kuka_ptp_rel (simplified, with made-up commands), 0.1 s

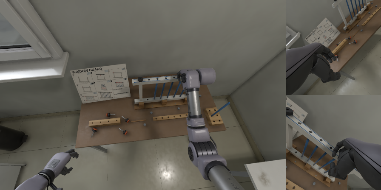R joints 33 4 84 7 -79 -4, 649 -290 360, 2 1 -100, 100 7 2, 8, tips 15 30 109, 22 63 110, 5 44 74, -11 40 66, -27 38 60. L joints -46 47 133 18 -43 22, 289 345 263, 0 -1 -100, -97 26 0, 41, tips 15 -19 124, 23 -74 125, 5 -75 126, -11 -40 66, -27 -38 59. Torso joints 614. Base. Head -6 60. Camera 226 -7 990, 50 -6 -87, -11 -99 0

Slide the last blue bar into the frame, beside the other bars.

R: PTP_REL {A1 -1.80, A2 3.74, A3 1.79, A4 4.39, A5 -0.35, A6 -0.71}
R: GRIP(7.8)
L: PTP_REL {A1 0.08, A2 -0.12, A3 0.01, A4 0.06, A5 -0.09, A6 -0.14}
L: GRIP(40.7)
